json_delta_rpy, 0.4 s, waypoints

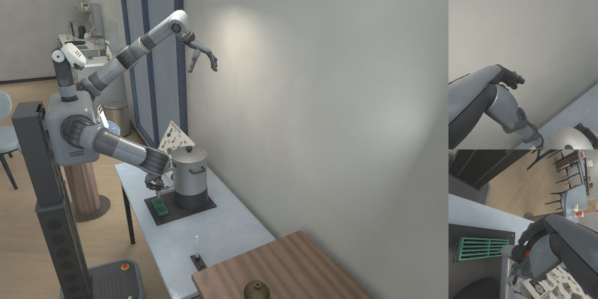R 381 11 158, 39 26 -89, -81 56 -19, 38, tips 17 20 124, 26 74 125, 6 74 124, -13 40 67. L 632 -24 779, 0 0 -100, -100 0 0, 96, tips 17 13 122, 29 -106 123, 6 -107 125, -18 -107 121. Base. Camera 174 -1391 1115, 34 82 -46, 93 -38 2

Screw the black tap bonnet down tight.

{"right": {"position": {"x": -0.7, "y": 0.2, "z": 0.4}, "rotation": {"roll": 0.3, "pitch": 0.2, "yaw": 27.4}, "grip": 0.30, "thumb": {"thumb_x": 0.1, "thumb_y": 2.3, "thumb_z": 0.0}, "index": {"index_x": -0.2, "index_y": -2.4, "index_z": -0.8}, "middle": {"middle_x": 0.0, "middle_y": -6.9, "middle_z": 1.0}, "ring": {"ring_x": -0.2, "ring_y": 0.0, "ring_z": 0.1}}, "left": {"position": {"x": -0.3, "y": -0.1, "z": 0.2}}, "base": {"forward": 0.2, "left": 0.0, "turn_left": 0.0}}
